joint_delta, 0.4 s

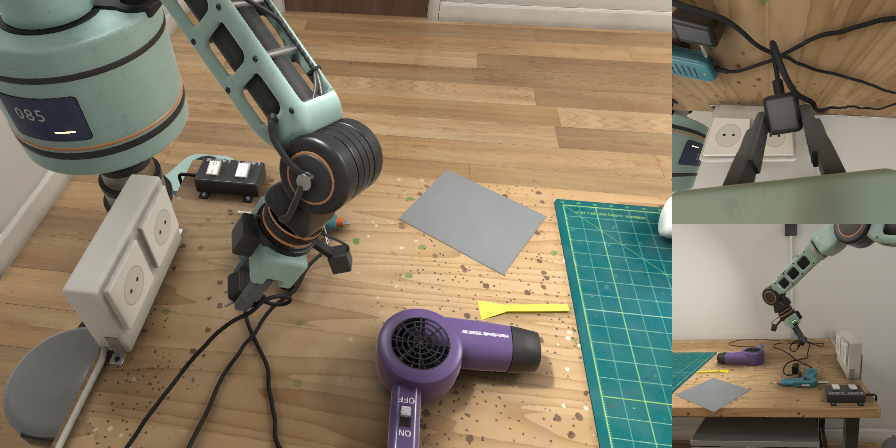R joints -51 69 2 57 -24 77 -45, 494 448 102, 8 -50 -86, 96 28 -8, 35. Torso joints 166. Camera 845 628 629, -67 -11 -74, -14 99 -2

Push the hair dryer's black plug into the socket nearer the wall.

R473551441454477633560466
